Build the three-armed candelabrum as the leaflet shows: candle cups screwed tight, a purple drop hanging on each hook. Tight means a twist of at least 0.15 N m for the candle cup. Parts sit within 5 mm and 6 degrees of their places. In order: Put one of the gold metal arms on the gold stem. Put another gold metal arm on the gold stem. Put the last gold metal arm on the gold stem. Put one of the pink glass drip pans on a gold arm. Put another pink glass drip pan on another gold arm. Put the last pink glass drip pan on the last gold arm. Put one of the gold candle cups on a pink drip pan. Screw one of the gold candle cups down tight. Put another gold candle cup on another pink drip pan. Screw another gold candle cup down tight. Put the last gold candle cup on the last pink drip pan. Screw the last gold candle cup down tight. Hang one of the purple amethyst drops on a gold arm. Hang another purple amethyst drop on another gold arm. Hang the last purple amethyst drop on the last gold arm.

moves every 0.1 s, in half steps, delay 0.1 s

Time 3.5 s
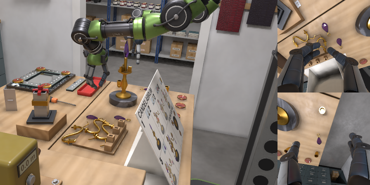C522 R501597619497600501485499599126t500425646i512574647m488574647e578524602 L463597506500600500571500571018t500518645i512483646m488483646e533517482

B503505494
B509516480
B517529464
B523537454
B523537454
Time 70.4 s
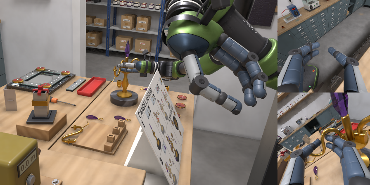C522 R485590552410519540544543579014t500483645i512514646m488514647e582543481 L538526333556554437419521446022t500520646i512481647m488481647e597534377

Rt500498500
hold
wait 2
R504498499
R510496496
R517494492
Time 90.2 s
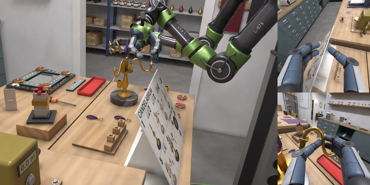C522 R474574588413499451453470583005t500488645i512510647m488508646e590562588 L510551472519554418403521491022t500520646i512481647m488481647e582559482

R512500486496486528500
R511504488497488524500
R509506486497488521500
R511510485498490518500
R511512485498492515500
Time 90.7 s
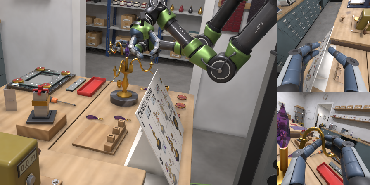C522 R476576586419484444452465580005t500488645i512510647m488508646e587561590 L510551472519554418403521491022t500520646i512481647m488481647e582559482

R512516486498494513500
R512518486500494508500
R509514489500496506500
hold
hold
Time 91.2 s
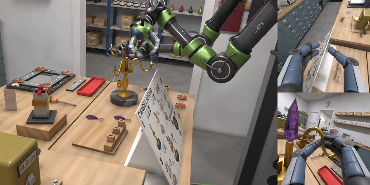C522 R477579584422479442451463579005t500488645i512510647m488508646e586560590 L510551472519554418403521491022t500520646i512481647m488481647e582559482

hold
R503498497
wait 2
R507506499504502504500
R510514499509502510500
R511520501509504513500
R510520499508502512500
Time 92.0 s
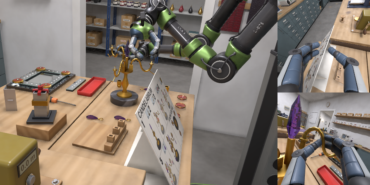C522 R478581584422477442454457578005t500488645i512510647m488508646e587561590 L510551472519554418403521491022t500520646i512481647m488481647e582559482

R507518499
R504512499
hold
R501500499
hold
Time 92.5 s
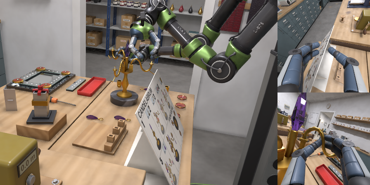C522 R479584584422476442455455577005t500488645i512510647m488508646e586560591 L510551472519554418403521491022t500520646i512481647m488481647e582559482

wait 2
R503498497500502503500
R504500499498504504500
R504504499497506505500
R506506500495508507500
R504506499
R503508497
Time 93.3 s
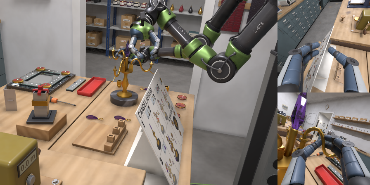C522 R479585585421472445460456580005t500488645i512510647m488508646e587561590 L510551472519554418403521491022t500520646i512481647m488481647e582559482

R501508499
R501508499
R501508499
hold
R503502497
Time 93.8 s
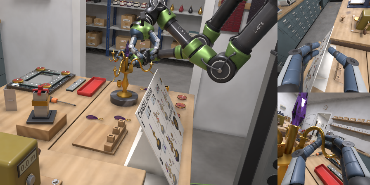C522 R479587585421472446461456580005t500487645i512511647m488507646e586560591 L510551472519554418403521491022t500520646i512481647m488481647e582559482

hold
hold
R503500497
R503500497499498499500
R504502496
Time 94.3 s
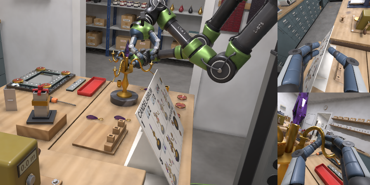C522 R479587584421472446460456580005t500487645i512511647m488507646e586560591 L510551472519554418403521491022t500520646i512481647m488481647e582559482

R503502497
R503504497
hold
hold
hold
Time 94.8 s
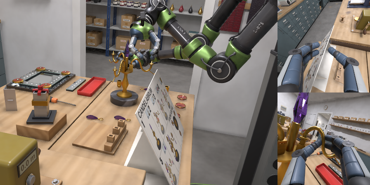C522 R479588584421472445459457580005t500487645i512511647m488507646e586560591 L510551472519554418403521491022t500520646i512481647m488481647e582559482

hold
hold
R506500497500500503500
R506504497
R504506499
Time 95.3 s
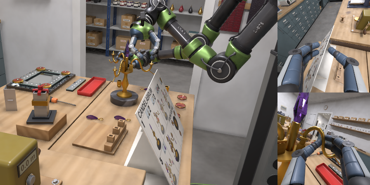C522 R480589584421471445460456581005t500488645i512511647m488508646e585560591 L510551472519554418403521491022t500520646i512481647m488481647e582559482

R504510499i500492497m500491496
R506512497
R503496497
Ri500490496
hold
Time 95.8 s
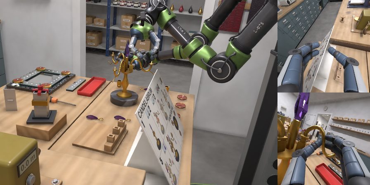C522 R479589584421471445460456581005t500488645i512512647m488508646e585560592 L510551472519554418403521491022t500520646i512481647m488481647e582559482

hold
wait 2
R506498497
hold
R507496496503500500500
R507498496
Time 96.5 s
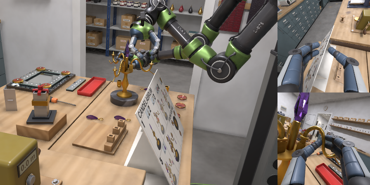C522 R480589585421471445460456581005t500488645i512511647m488508646e585560591 L510551472519554418403521491022t500520646i512481647m488481647e582559482

R507502496
R503496497
R504496496
hold
hold
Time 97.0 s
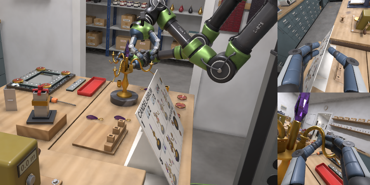C522 R480589584421472445460455580005t500488645i512512647m488508646e586560591 L510551472519554418403521491022t500520646i512481647m488481647e583559482

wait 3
R506498497501500501500
R506498497503500503500
R504502499
R504506499
R506508497
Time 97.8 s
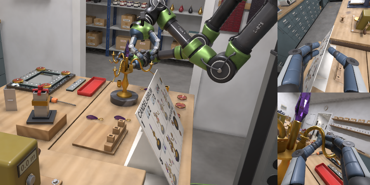C522 R480589584421472445461454580005t500488645i512512647m488508646e585560591 L510551472519554418403521491022t500520646i512481647m488481647e582559482

R506510497
R503496497
R503494497500500500500t500507497i500488495
hold
R504498499
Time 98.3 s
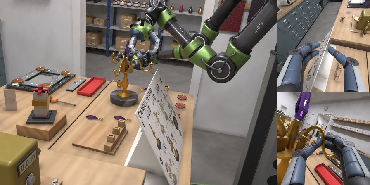C522 R480589584422471445461454580005t500488645i512512647m488508646e585560591 L510551472519554418403521491022t500520646i512481647m488481647e582559482

hold
hold
R504498496
R504496496
hold
R503494495501500501500
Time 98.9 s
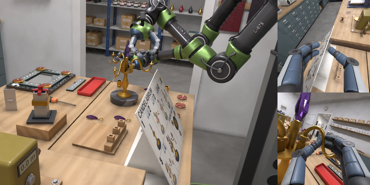C522 R480589584422471445461454580005t500488645i512512647m488508646e585560591 L510551472519554418403521491022t500520646i512481647m488481647e582559482

R503494495
R503494495
R502494496503498500500
R502496496
hold
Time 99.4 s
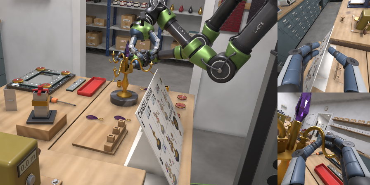C522 R479589584422472444460453579005t500488645i512511647m488508646e585560591 L510551472519554418403521491022t500520646i512481647m488481647e582559482

hold
Ri500491496
R503498497499502501500
R501500499
R501502499
R501504499
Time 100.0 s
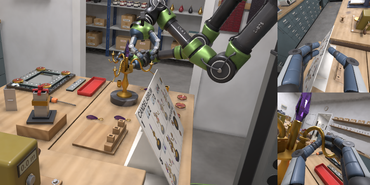C522 R479589584422471445461453579005t500487645i512511647m488508646e585560591 L510551472519554418403521491022t500520646i512481647m488481647e582559482

R501508499
R501510499
R503510497
R503508497
hold
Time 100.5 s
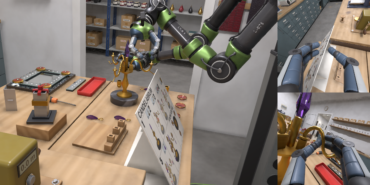C522 R479591584422471445461453580005t500487645i512511647m488507646e584559592 L510551472519554418403521491022t500520646i512481647m488481647e582559482

hold
hold
R503500497
R503502497
hold
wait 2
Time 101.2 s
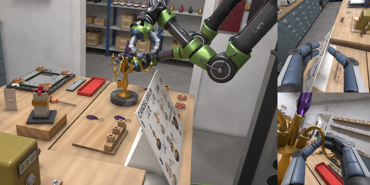C522 R479592584422471445461453580005t500487645i512511647m488507646e583559592 L510551472519554418403521491022t500520646i512481647m488481647e582559482

R501498499
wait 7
Rt500505498i500493497m500494497
R503500497t500502499i500498499m500498499
R503502497t500499500i500501500m500501500
Rt500498500i500502500m500502500
Rt500496500i500503500m500503500
Rt500495500i500505500m500505500
Ri500506500m500509500
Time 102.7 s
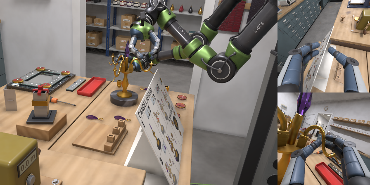C522 R479592584422471445461453580011t500484645i512514647m488510646e583559592 L510551472519554418403521491022t500520646i512481647m488481647e582559482

Rt500497500
Rt500497501i500502500
Rt500497501
R503498497t500497501
hold
R504498499
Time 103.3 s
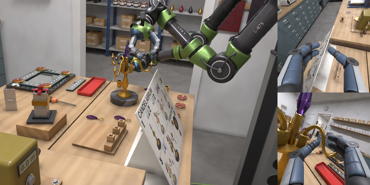C522 R479592584422471445461453579022t500480645i512519647m488519646e583559592 L510551472519554418403521491022t500520646i512481647m488481647e582559482

R510500502
R518504508
R530508516
R540510523
R542512526t500501500
R538512525
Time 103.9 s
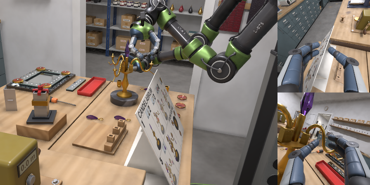C522 R484594587422471445461453580023t500479646i512519647m488519646e586560593 L510551472519554418403521491022t500520646i512481647m488481647e582559482

R526506514
R514502506
hold
hold
R504500499503498500500t500499500
R517506501516494499500t500491500i500509500m500509501
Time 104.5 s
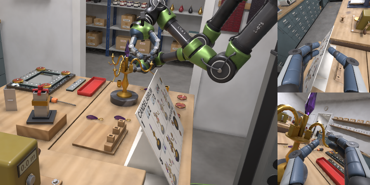C522 R488596590422471445461453580022t500480646i512519647m488519646e588560593 L510551472519554418403521491022t500520646i512481647m488481647e582559482

R534514502533488498500t500483500i500517500m500517501
R561528502554482494500t500477500i500524500m500524500
R582540502570478494500
R596548502578474491500i500511499
R599548502581472492500
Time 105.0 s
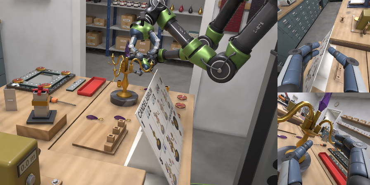C522 R498601591428493431452433557067t500457646i512541647m488541647e597564589 L510551472519554418403521491022t500520646i512481647m488481647e582559482

R598546498581470492500
R594542497583468493500
R591540494581466494500
R590536492581464494500
R590530492578462494500
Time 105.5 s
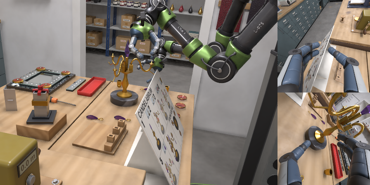C522 R518612590445540427442419499072t500455646i512544646m488544646e610568579 L510551472519554418403521491022t500520646i512481647m488481647e582559482

R591526491577458493500
R592518492574456490500
R595514492574452487500
R598508498570450485500
R601504498569446484500
